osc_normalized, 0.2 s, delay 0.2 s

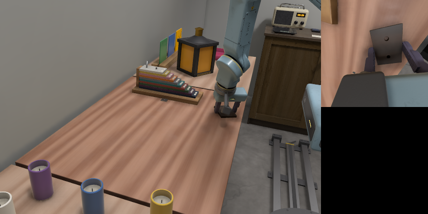R 454 22 14, 15 -27 -95, -88 -48 0, 55. Base. Camera 357 951 459, 28 -85 -44, -94 -34 5

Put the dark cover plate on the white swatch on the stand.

[0.017, -0.002, 0.246, 0.000, 0.001, 0.026, -0.39, 0.000, 0.000, 0.000]
